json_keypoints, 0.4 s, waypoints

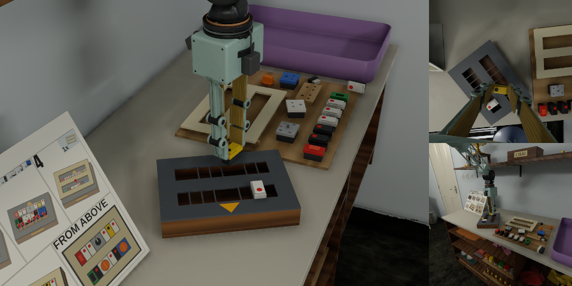R 983 61 124, -1 -1 -100, -22 -97 1, 45. Base. Camera 614 936 758, 35 -75 -56, -91 -41 -1
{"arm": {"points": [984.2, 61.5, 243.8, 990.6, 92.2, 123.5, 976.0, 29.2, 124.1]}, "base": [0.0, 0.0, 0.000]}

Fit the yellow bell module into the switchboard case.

{"arm": {"points": [1006.6, 138.8, 239.9, 997.8, 165.2, 119.8, 1016.1, 112.1, 120.0]}, "base": [0.0, 0.2, 0.000]}
